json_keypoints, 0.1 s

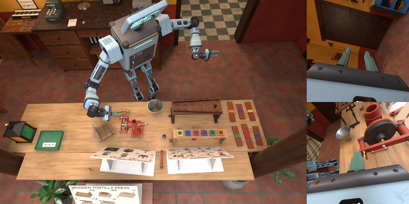R 442 -452 191, 35 75 -56, 81 -54 -22, 0. L 401 645 181, 48 88 2, 0 3 -100, 42. Base. Camera 1167 -529 1454, -45 25 -86, 55 83 -5
{"right": {"points": [400.2, -541.7, 258.5, 434.1, -446.4, 193.1, 450.3, -457.3, 188.8]}, "left": {"points": [343.2, 539.5, 178.4, 400.5, 645.7, 150.4, 400.5, 644.1, 212.0]}, "base": [0.0, 0.0, 0.000]}

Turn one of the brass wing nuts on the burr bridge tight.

{"right": {"points": [409.0, -548.7, 259.3, 444.7, -453.7, 194.4, 460.9, -464.8, 190.2]}, "left": {"points": [344.3, 539.0, 178.4, 401.6, 645.2, 150.4, 401.6, 643.6, 212.0]}, "base": [0.1, -0.1, 0.000]}
